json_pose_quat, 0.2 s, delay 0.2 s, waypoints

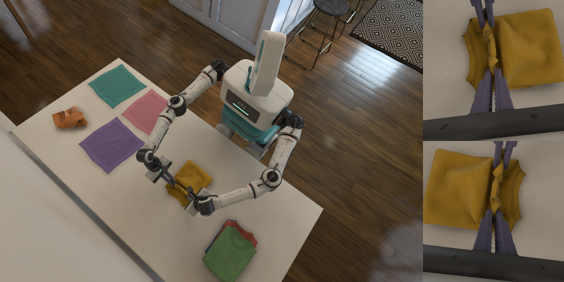R 597 -29 845, -19 44 -88, 98 7 -17, 6. L 589 87 845, -12 -46 -88, -98 -7 17, 6. Base. Camera 860 332 2128, -40 -26 -88, -67 73 9
{"right": {"position": [0.597, -0.029, 0.845], "rotation": [0.226, -0.675, -0.696, -0.096], "gripper": 0.006}, "left": {"position": [0.589, 0.087, 0.845], "rotation": [0.220, 0.723, -0.645, 0.114], "gripper": 0.006}, "base": [0.000, 0.000, 0.000]}

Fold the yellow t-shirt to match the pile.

{"right": {"position": [0.598, -0.030, 0.845], "rotation": [0.219, -0.673, -0.699, -0.106], "gripper": 0.034}, "left": {"rotation": [0.214, 0.722, -0.647, 0.121], "gripper": 0.034}, "base": [0.001, 0.000, 0.000]}
